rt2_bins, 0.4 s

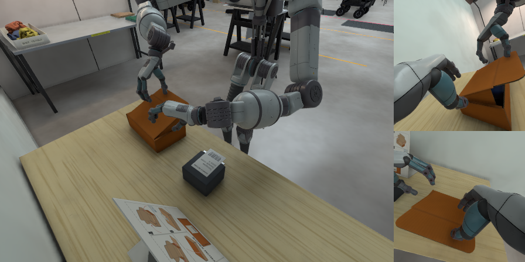R 653 -47 162, -5 30 -95, 100 -1 -5, 69, tips 21 14 154, 30 103 155, 6 103 154. L 734 141 147, 18 -54 -82, -53 65 -54, 69, tips 22 -14 153, 30 -103 154, 6 -103 154. Base. Camera 1031 682 643, -48 -56 -67, -75 66 -2

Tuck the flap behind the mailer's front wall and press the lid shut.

0 119 128 96 128 128 128 103 128 127 128 128 128 128 128 128 128 157 95 120 173 130 93 91 128 128 128 128 128 128 128 128 128 128 128 128
